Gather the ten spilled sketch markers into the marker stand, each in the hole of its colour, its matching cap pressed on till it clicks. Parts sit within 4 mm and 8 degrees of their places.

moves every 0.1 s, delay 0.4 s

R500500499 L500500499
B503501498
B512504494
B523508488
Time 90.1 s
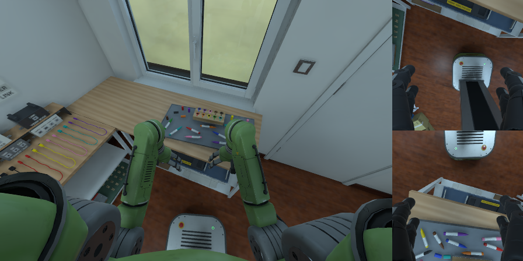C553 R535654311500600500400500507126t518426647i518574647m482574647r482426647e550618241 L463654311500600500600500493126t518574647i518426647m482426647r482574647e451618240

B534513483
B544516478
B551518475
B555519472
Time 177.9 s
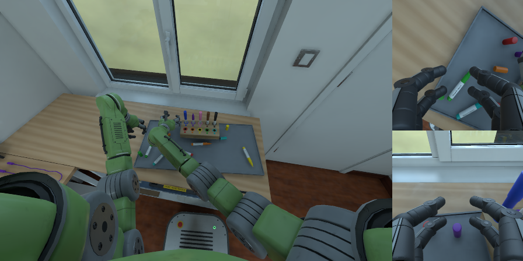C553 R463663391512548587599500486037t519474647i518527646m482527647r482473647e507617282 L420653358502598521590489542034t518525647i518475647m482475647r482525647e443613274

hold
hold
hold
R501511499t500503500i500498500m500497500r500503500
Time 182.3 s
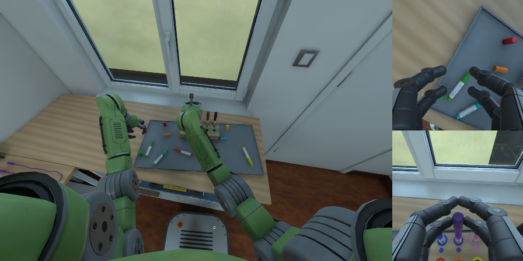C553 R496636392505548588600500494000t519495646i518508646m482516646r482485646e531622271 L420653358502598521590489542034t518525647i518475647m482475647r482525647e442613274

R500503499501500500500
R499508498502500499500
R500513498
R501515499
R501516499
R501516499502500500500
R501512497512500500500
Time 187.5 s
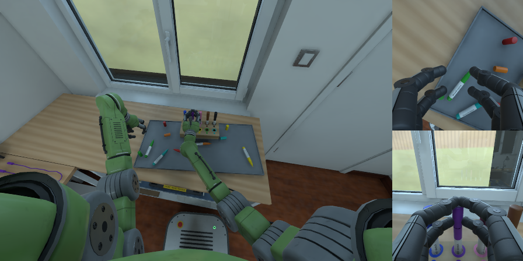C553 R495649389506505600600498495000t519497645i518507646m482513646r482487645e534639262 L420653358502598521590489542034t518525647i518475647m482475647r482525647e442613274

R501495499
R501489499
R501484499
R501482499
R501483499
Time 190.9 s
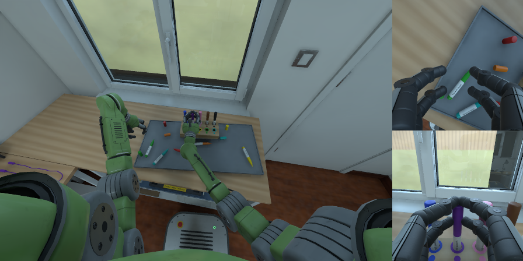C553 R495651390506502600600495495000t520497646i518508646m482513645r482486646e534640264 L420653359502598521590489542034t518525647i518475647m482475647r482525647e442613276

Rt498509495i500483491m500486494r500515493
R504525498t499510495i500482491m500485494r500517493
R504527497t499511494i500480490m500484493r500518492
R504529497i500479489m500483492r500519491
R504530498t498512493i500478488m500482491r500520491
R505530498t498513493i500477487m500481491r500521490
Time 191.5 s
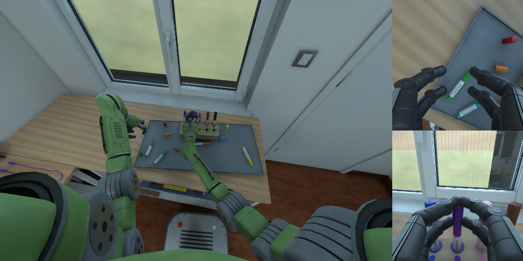C553 R495651390506502600600495495000t520497645i518508646m482512645r482486646e534640264 L420653359502598521590489542034t518525647i518475647m482475647r482525647e442613276

Ri500476487m500480491r500522490
hold
hold
R505532498
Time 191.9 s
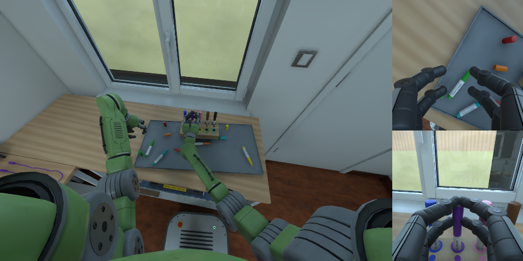C553 R494651390506501600600495494000t520497645i518508646m482512645r482487645e533640265 L420653359502598522590489542034t518525647i518475647m482475647r482525647e442613276

R505534498
R505536498
R505538498
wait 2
R505539498
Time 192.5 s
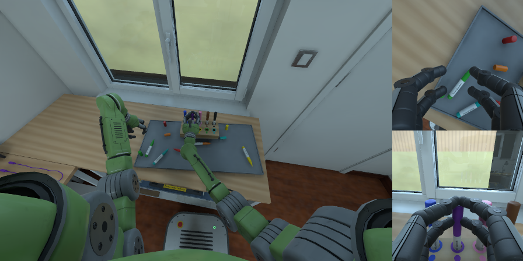C553 R495651390506501600600496494000t520498645i518508646m482511645r482487645e534640265 L420653359502598522590489542034t518525647i518475647m482475647r482525647e442613277

hold
R506540498
R506541498
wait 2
R503521499497500499500t498510494i500479489m500483492r500519491
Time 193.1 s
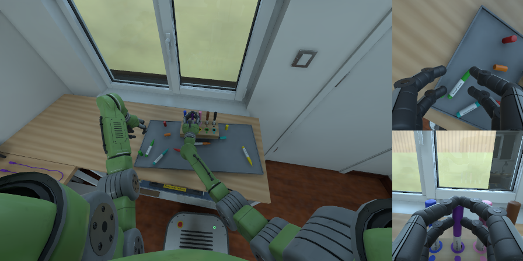C553 R494651390506500600600496494000t520498645i518508646m482511645r482487645e533640266 L420652359502598522590489542034t518525647i518475647m482475647r482525647e442613277

R501505500499500500500t499498498i500493495m500494497r500508496
R501501501500500500500t499485501i500509499m500507501r500495500
R501501499t499481502i500515501m500511502r500491502
R501502492t499482503i500517502m500512502r500490502
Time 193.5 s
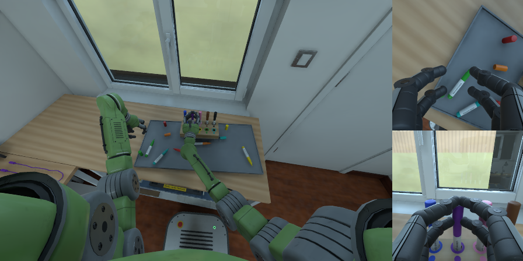C552 R495651391506500600600496494000t520498645i518508646m482511645r482487645e533640266 L420652359502598522590489542034t518525647i518475647m482475647r482525647e442613277

R501501485t499489501i500515501m500510501
R500501481t499497500i500510500m500507501r500497500
R500501481500500501500i500505500m500502500
R500500487i500498500m500498500
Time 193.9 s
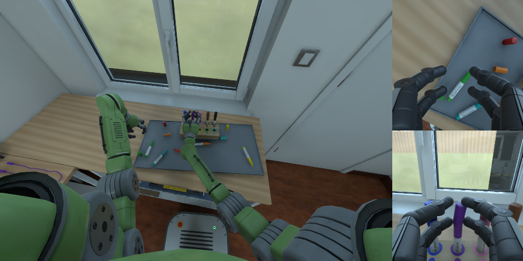C553 R495650388505499600600495495018t519483646i518517646m482518646r482482646e534640262 L420653358502598521590489542034t518525647i518475647m482475647r482525647e442613274

Ri500495500
hold
Ri500497500
Rm500499500
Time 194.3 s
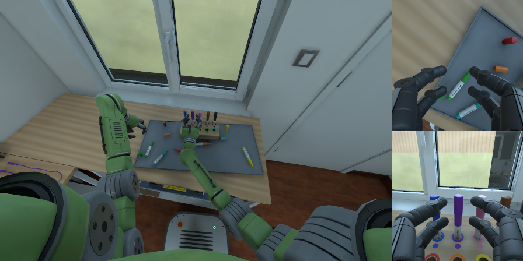C553 R494651381505500600600496495035t518477647i518528647m482526647r482477647e536642257 L420653358502598521590489542034t518525647i518475647m482475647r482525647e442613274

hold
hold
hold
hold
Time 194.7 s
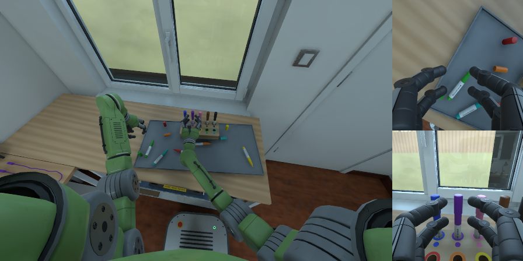C553 R494651381505500600600496495030t518477647i518523647m482523647r482477647e537642256 L420653358502598521590489542034t518525647i518475647m482475647r482525647e442613274

hold
hold
R501496499m500499500r500501500
R501494499500500501500t500504498i500494498m500494498r500506498
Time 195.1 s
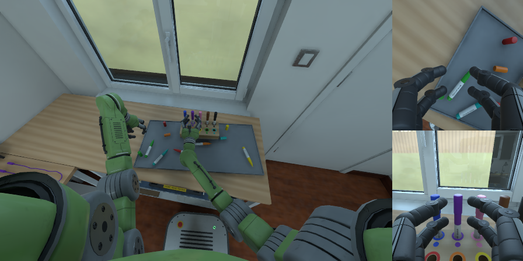C553 R494651381505500600600496495030t518477647i518523647m482523647r482477647e536642256 L420653358502598521590489542034t518525647i518475647m482475647r482525647e442613274

R502495502500500503500t500501500i500498500m500499500r500502500
R503498505500500504500t500505499i500493498m500493498r500506498
R502499506t500508498i500489497m500489497r500511497
R502500506t500499501i500502501m500502501r500498501
R502499510
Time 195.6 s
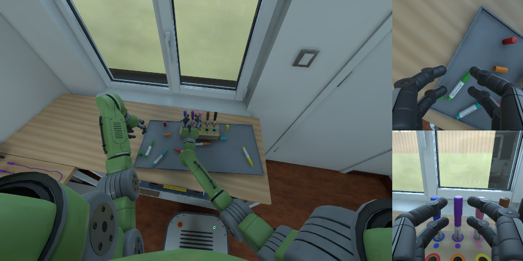C553 R494650381505500600600496495028t518478646i518522646m482522646r482478646e537642256 L420653358502598521590489542034t518525647i518475647m482475647r482525647e442613274

R502499514
R501499514
R501499510m500501500
R501499504
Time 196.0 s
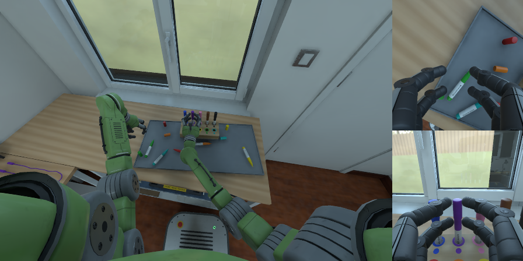C553 R495649384505500600600500495017t518483646i518516645m482516645r482484645e536641259 L420653358502598521590489542034t518525647i518475647m482475647r482525647e442613274

hold
R501499499
hold
Rt500504500i500497500m500497500r500503500
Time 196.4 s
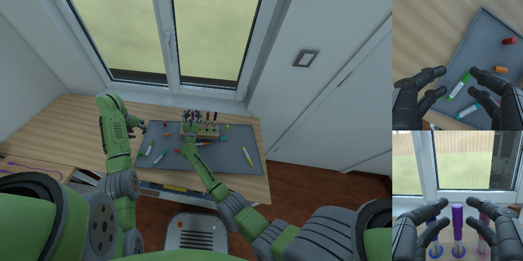C553 R495649389506500600600500494026t518479647i518521647m482521647r482479647e534640262 L420653358502598521590489542034t518525647i518475647m482475647r482525647e442613274

Rt500506500i500495500m500495500r500506500
Ri500495500m500495500
Rt500506500i500495500m500495500r500506500
Rt500506500i500495500m500495500r500506500
Rt500506500i500495500m500498500r500503500
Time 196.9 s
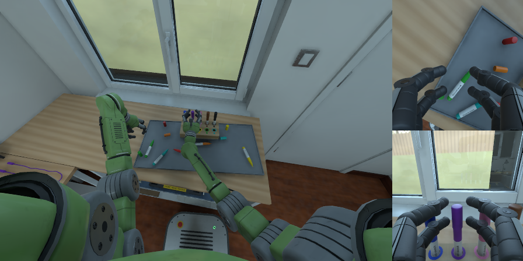C553 R495649389505500600600500495024t518480647i518520647m482520647r482480647e534640263 L420653358502598521590489542034t518525647i518475647m482475647r482525647e442613274

Rt500506500i500494500m500500499r500501500
Rt500506500i500494500r500500499
Rt500505500i500494500m500499499
Ri500494500m500499500
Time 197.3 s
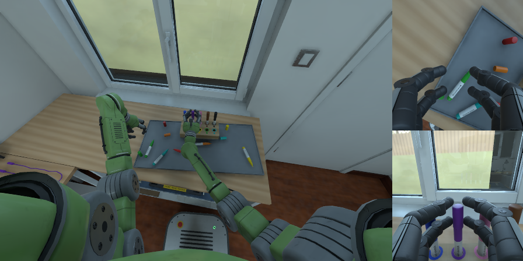C553 R495649389505500600600500495010t518488647i518514647m482516647r482485648e534640263 L420653358502598521590489542034t518525647i518475647m482475647r482525647e442613274

Rt500503498i500495498m500495499r500507498
Rt500510495i500486493m500486495r500517494
Rt501516491i500479487m500477490r500525489
Rt501516491i500477486m500475488r500526487
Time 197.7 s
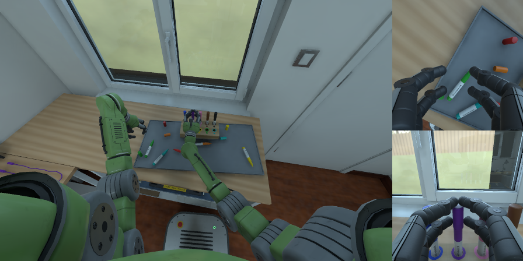C553 R495649389505500600600500495000t518494647i518509647m482517647r482484647e534640263 L420653358502598521590489542034t518525647i518475647m482475647r482525647e442613274

Ri500478487r500524488
Rt500515491
R501500499
R501506498
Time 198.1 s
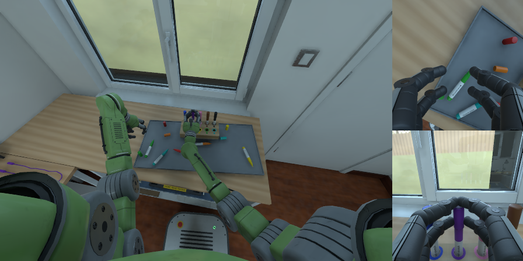C553 R495649389505500600600500495000t518496646i518506646m482516647r482488646e534640263 L420653358502598521590489542034t518525647i518475647m482475647r482525647e442613274

R502512498t500515492
R502516498
R503518498
R503518498
hold
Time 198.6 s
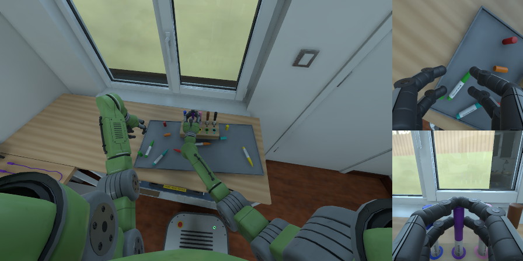C553 R495650390505499600600500495000t518496646i518506646m482515646r482488646e534640263 L420653358502598521590489542034t518525647i518475647m482475647r482525647e442613274

hold
R503518498
R503520498
R504522498
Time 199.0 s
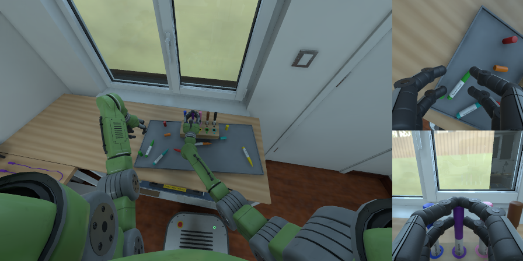C553 R495651391505498600600501495000t519496646i518506646m482515646r482488646e534641265 L420653359502598521590489542034t518525647i518475647m482475647r482525647e442613276

R504523498
hold
R504523498
hold
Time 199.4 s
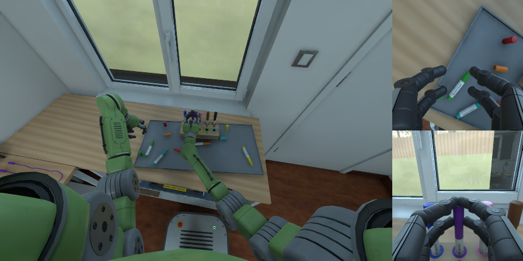C553 R495651391505497600600501495000t519496646i518506646m482515646r482488646e533641265 L420653359502598521590489542034t518525647i518475647m482475647r482525647e442613276

hold
R503511499t499512493i500482489m500479490r500521489 L488497495499500500500e496503500
R502501500t499499498i500496496m500491496r500508496 L474494487498500500500e491506499
R501498500t499484501i500513500m500505500r500493500 L462496480e488505497
R501497498t500479501i500519501m500510500r500487500e500500499 L454499474498500500500e486499493
R500497488t500481502m500512501r500486501e503505492 L456500472
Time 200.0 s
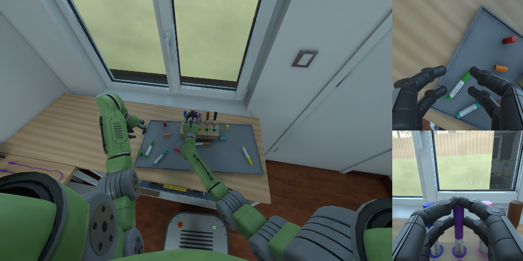C553 R495651391505497600600501495000t519496646i518506646m482515646r482488646e533641265 L419653358502598521590489542034t518525647i518475647m482475647r482525647e442613276

R498497477500501501500i500516502m500509501r500490501e505506486 L463501475499500501500
R490501471494504504500t500497500i500506501m500504500r500497500 L473503482499500501500
R479506470487507508500i500502500m500499500 L481504488
R469511469478510512500i500499500m500498500 L491503494
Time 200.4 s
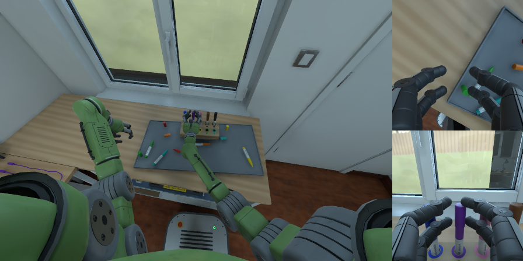C553 R495650389505500600600500495021t518480646i518517646m482521646r482480646e534640262 L402652348502598519590490542034t518525647i518475647m482475647r482525647e437615272

R463514468471512514500
R460515467466512515500
R460515466463511515500
R461513465461510515500 L501499499
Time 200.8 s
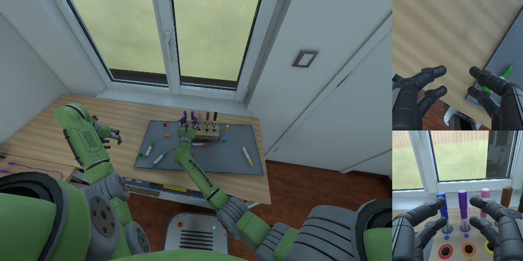C553 R489652377512514598599507487036t519474647i518526647m482526647r482474646e533641258 L391654342502598518590490542034t518525647i518475647m482475647r482525647e433614271

R463511464460510515500
R465510464460509515500
R468510464460507515500
R474508467464506513500 L501499499499500500500
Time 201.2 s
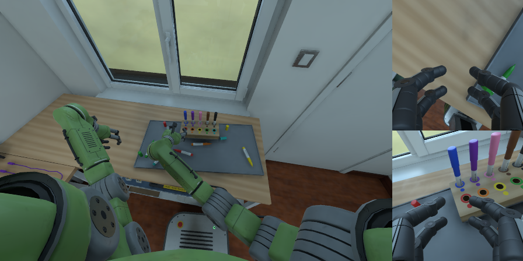C553 R473661363519561577592515465035t519474647i518526647m482525647r482475646e521631263 L391654341502598518590491542034t518525647i518475647m482475647r482525647e434614270

R480506472469505510500
R486507480478504508500
R491507487486503506500
R497505492493502503500 L501499499
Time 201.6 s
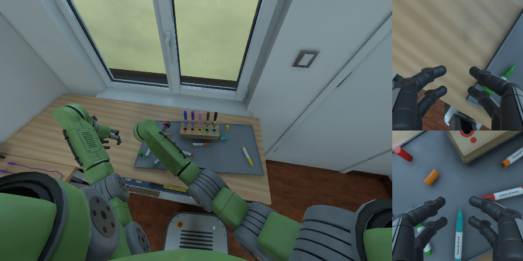C553 R458667346509595529584508447035t519474647i518526647m482525647r482475646e510617274 L391654341501598518590491542034t518525647i518475647m482475647r482525647e434614270

hold
hold
hold
R501513500t500503500i500497500m500497500r500502500
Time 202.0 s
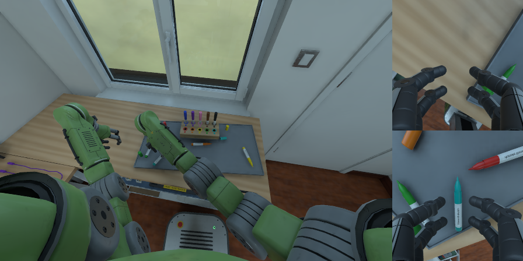C553 R452670337500600501581500442035t519474647i518526647m482525647r482475646e506611282 L391654341501599517590491542034t518525647i518475647m482475647r482525647e434614270

R502526501499499500500t500505500i500495500m500495500r500505500
R502526500t500505500i500495500m500495500
R501518500t500505500i500495500m500495500r500504500
R501511499t500505500i500495500m500495500r500505500
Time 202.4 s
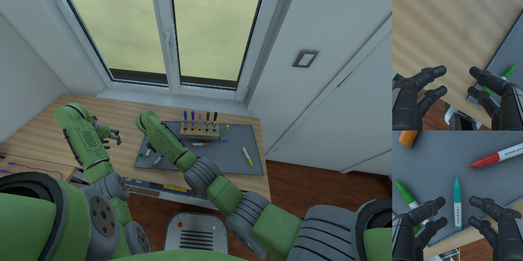C553 R452671337500600500581500441035t519474647i518525647m482525647r482475646e506611282 L391654341502599517590491543034t518525647i518475647m482475647r482525647e433614271

R501505499t500505500i500495500m500495500
Rt500505500i500495500m500495500r500504500
Rt500505500i500495500m500494500r500505500
Rt500505500i500495500
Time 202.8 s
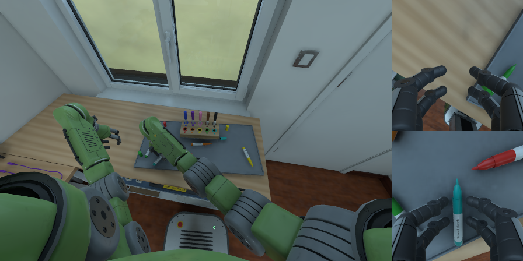C553 R452681337500600499581499442024t519480647i518520647m482520647r482479646e506614283 L391654341502599517590491543034t518525647i518475647m482475647r482525647e434614270

Rt500501500i500499500m500493499r500505500
Rt500499500m500492499r500505500
Rt500501499i500498499m500497499r500501500
R501500498t500509497i500488496m500489496r500509496
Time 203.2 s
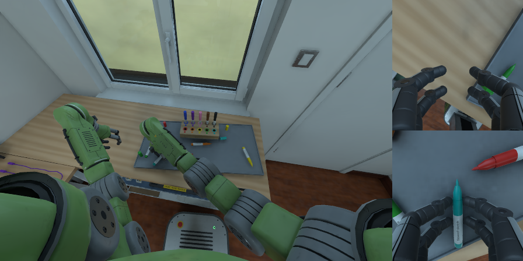C553 R452681338500600499581500442013t519486647i518515647m482517647r482484646e506614283 L391654341501599517590491543034t518525647i518475647m482475647r482525647e433614271

R501495498t500515494i500479491m500480490r500518491
R503488500502500500500t500518491i500474487m500474486r500525487
R512479504506500496500t500517492i500474487m500474487r500524488
R524474507511501491500m500475488
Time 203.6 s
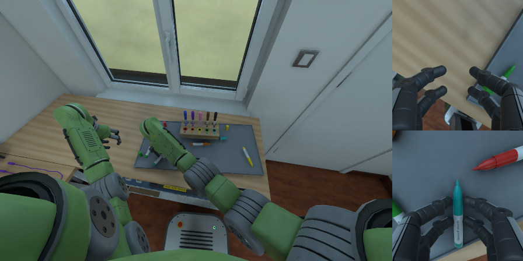C553 R452681338500600499581500442013t519486647i518515647m482515648r482486647e506614283 L391654341502599517590491543034t518525647i518475647m482475647r482525647e433614271

R534474512518501485500
R541476515523501481500
R544478517525502480500
R545480518524502481500
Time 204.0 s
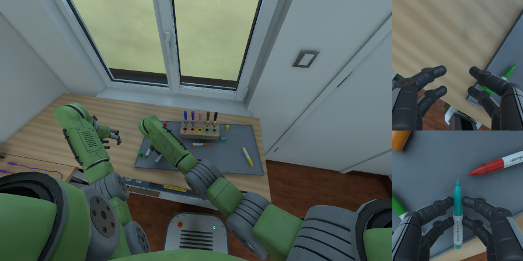C553 R455675339504600505581500442009t519488646i518514646m482513646r482487646e507614281 L391654341502599517590491543034t518525647i518475647m482475647r482525647e434614270

R546482519522501482500
R547484519521501482500
R547485519521502483500
R547485519521502483500
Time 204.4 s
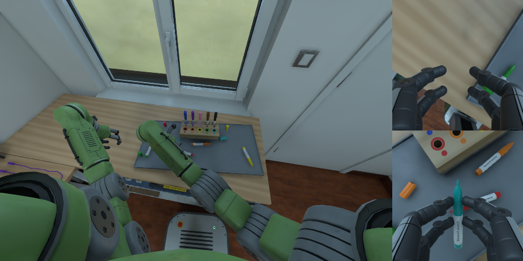C553 R473665347528589536580499440009t519488646i518514646m482513646r482487646e511617274 L391654341502599517590491543034t518525647i518475647m482475647r482525647e433614271

R547487520521501483500
R548489521522501482500
R548490522524502481500e517514494
R548492522525502480500
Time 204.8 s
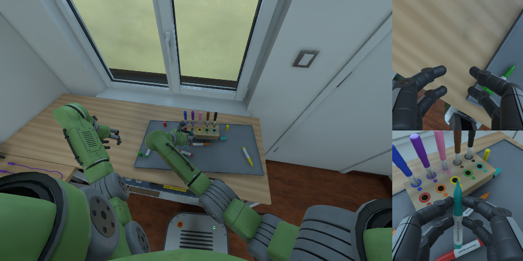C553 R493658356548565559578498438009t519488646i518514646m482513646r482487646e518623267 L391654341502599517590491543034t518525647i518475647m482475647r482525647e433614271

R542495520522501482500
R535499517518500486500 L501500499
R526501514511500491500
R518503510505500495500
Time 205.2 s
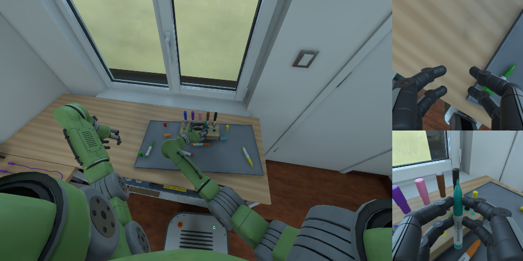C553 R513653366562529573576499435009t519488646i518514646m482513646r482487646e526630264 L391654341502599517590491543034t518525647i518475647m482475647r482525647e433614271

R509502505
R504501501
hold
hold
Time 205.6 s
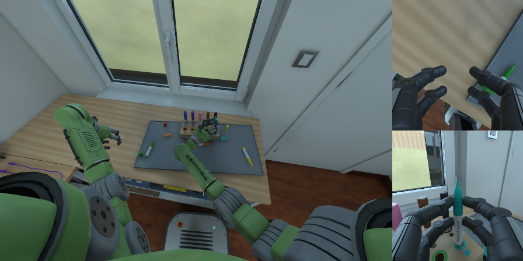C553 R526652373565502576576499435009t519488646i518514646m482513646r482487646e530635265 L391654341502599517590491543034t518525647i518475647m482475647r482525647e433614271

R500502500501500500500
R501505500501500499500
R501508500
R501512499
R501515499
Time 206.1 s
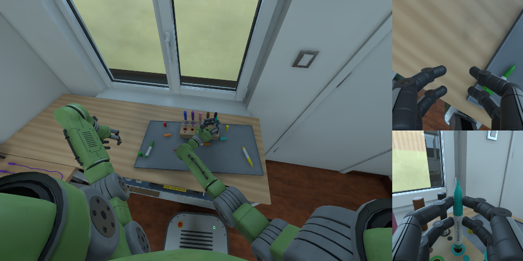C553 R528652374565500576576499435009t519488646i518514646m482513646r482487646e531635265 L391654341502599517590491543034t518525647i518475647m482475647r482525647e433614271

R501518499
R501516499
R500511499
R500506499t500517492m500476489r500523489
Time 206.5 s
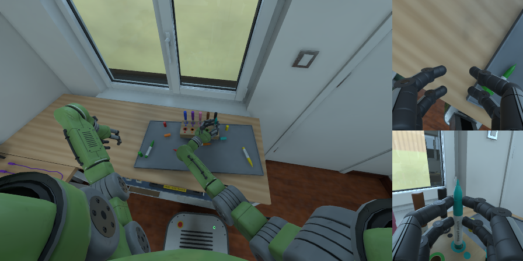C553 R528657375565499576576499435009t519488646i518514646m482513646r482487646e530636267 L391654341502599517590491543034t518525647i518475647m482475647r482525647e433614271

hold
hold
hold
R501500499t500509496i500486494m500487495r500512495
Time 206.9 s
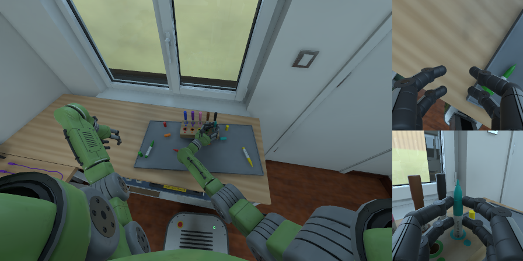C553 R528663375565499576576498435009t519488646i518514646m482513646r482488646e529636268 L391654341502599517590491543034t518525647i518475647m482475647r482525647e433614271

R501501499t500499500i500499500m500499500r500501500
R501500499i500501500m500501500r500499500
R500498497t500499500i500502500m500501500r500499500
R494498491t500499500i500502500m500502500r500498500
R491498484499501502500t500498500i500502500m500502500r500498500
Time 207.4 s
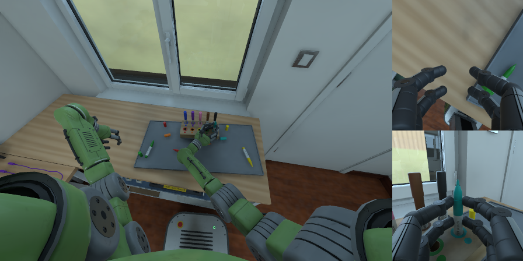C553 R528663375565499576576499435010t519488646i518514646m482513647r482487646e529636268 L391654341502599517590491543034t518525647i518475647m482475647r482525647e433614271

R501499477497505509500t500491500i500508500m500508500r500492500
R517500473494510517500t500488500i500510500m500510500r500489500
R535502478490516524500
R546503487486520528500t500495500
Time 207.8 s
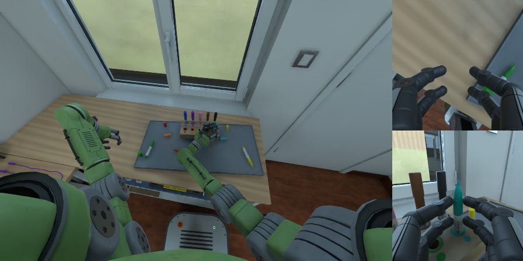C553 R527663373565499576576499435014t519486647i518516647m482516647r482485646e528636267 L391654341502599517590491543034t518525647i518475647m482475647r482525647e433614271

R545504498483521531500
R538504507482521533500
R526502512483519535500
R514500514484516536500
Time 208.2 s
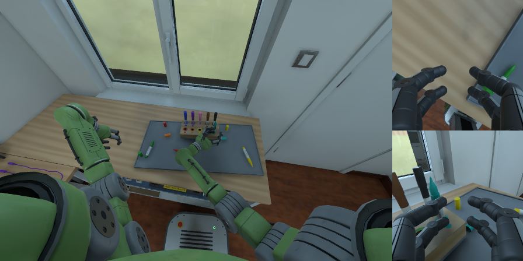C553 R533664364572521566566508425034t519475647i518525647m482524647r482476646e533636262 L391654341502599517590491543034t518525647i518475647m482475647r482525647e433614271

R505498512485512538500
R500497507486509538500
R499498503489507534500
R500499500491506529500
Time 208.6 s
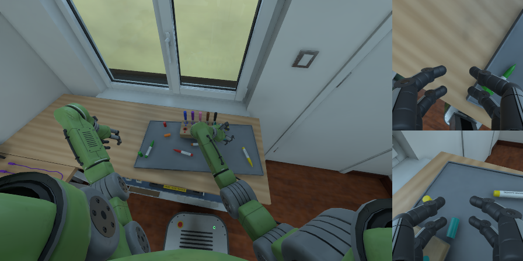C553 R548668364565568533535511407037t519474647i518527647m482526647r482474646e536629272 L391654341502599517590491543034t518525647i518475647m482475647r482525647e433614271

R500503498493504522500
R499505499496503515500
R499504499498502508500
hold
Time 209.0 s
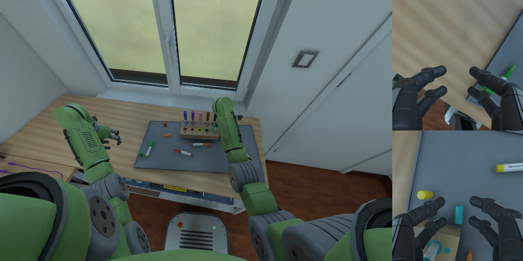C553 R548668367523597508516505401037t519474647i518527647m482526647r482474646e544619286 L391654341502599517590491543034t518525647i518475647m482475647r482525647e433614270

hold
hold
R501500499
R501502499t500503500i500496499m500496499r500503500
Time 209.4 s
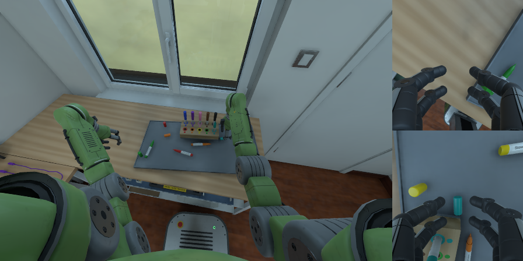C553 R546670367500600500511500401037t519474647i518527647m482526647r482474646e549617290 L391654341501599517590491543034t518525647i518475647m482475647r482525647e433614270

R500514499t500505500i500494499m500494499r500505500
R500525499500500499500t500505500i500494500
R501526499t500505500i500495500m500495500r500505500
R501519499500500500500t500505500i500496500m500496500r500505500
R501511499t500505500i500495500m500496500r500505500
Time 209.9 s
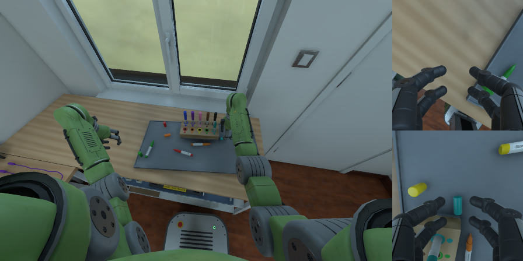C553 R546671367500600500511500401036t519474647i518526647m482526647r482474646e549618290 L391654341502599517590491543034t518525647i518475647m482475647r482525647e433614270

R501505499t500505500i500495500m500495500r500505500
Rt500505500i500495500r500505500
Rt500505500i500495500m500496500r500505500
Rt500505500i500495500m500500501r500501500
